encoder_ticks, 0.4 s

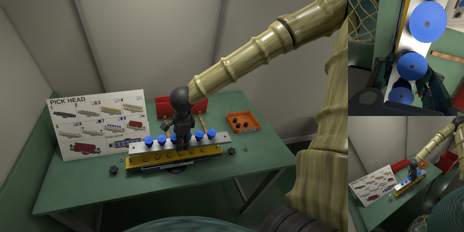R joints 134 45 31 134 97 53 -5, 530 -227 993, 0 -1 -100, 97 -23 0, 56. Torso joints 724. Base. Head -22 44. Camera 127 -32 1576, 67 -27 -70, -38 -93 0
3570,2556,2397,3570,3147,2649,1987,56,724,0,0,2048,1797,2549

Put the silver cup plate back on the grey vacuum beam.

3533,2517,2416,3571,3129,2621,2013,46,725,0,0,2048,1798,2549
